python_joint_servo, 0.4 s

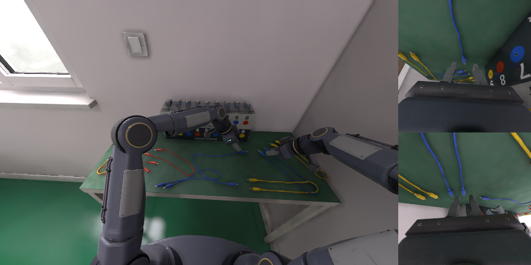R joints 13 7 -6 103 17 45 -68, 484 -307 856, 47 34 -82, -57 82 1, 22. L joints -22 49 18 69 -2 54 -55, 518 -156 854, 2 -57 -82, 100 4 -1, 39. Torso joints 313. Base. Camera 57 4 1335, 75 5 -66, 6 -100 0
right.servo_j([0.228, 0.130, -0.111, 1.800, 0.291, 0.778, -1.195])
right.gripper.move(0.022)
left.servo_j([-0.379, 0.856, 0.307, 1.204, -0.030, 0.947, -0.952])
left.gripper.move(0.039)
torso.move(0.313)
base.move(0.000, 0.000, 0.000)

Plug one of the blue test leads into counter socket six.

right.servo_j([0.229, 0.156, -0.108, 1.804, 0.303, 0.749, -1.207])
left.servo_j([-0.406, 0.836, 0.277, 1.263, -0.034, 0.861, -0.877])
left.gripper.move(0.022)
